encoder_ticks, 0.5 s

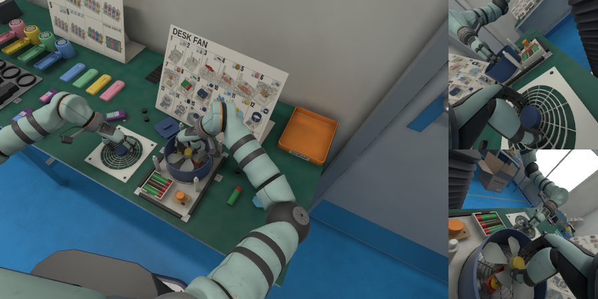R joints 60 47 -42 90 -114 86 111, 522 -118 82, 0 0 -100, 5 100 0, 19, tips 13 24 104, 17 57 105, 4 55 105. L joints 51 41 -38 88 -121 84 109, 517 118 18, 1 0 -100, -8 100 0, 54, tips 13 -6 104, 18 -72 105, 4 -72 105. Torso joints 211. Base. Camera 126 -276 738, 54 7 -84, 19 -98 4
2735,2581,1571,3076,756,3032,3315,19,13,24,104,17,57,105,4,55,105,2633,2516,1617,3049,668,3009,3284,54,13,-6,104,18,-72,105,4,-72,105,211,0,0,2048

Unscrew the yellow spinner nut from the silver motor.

3004,2470,1250,2733,880,3409,2394,3,14,39,100,17,46,102,3,49,103,2633,2517,1617,3052,668,3009,3286,54,13,-6,104,18,-72,105,4,-72,105,211,0,0,2048
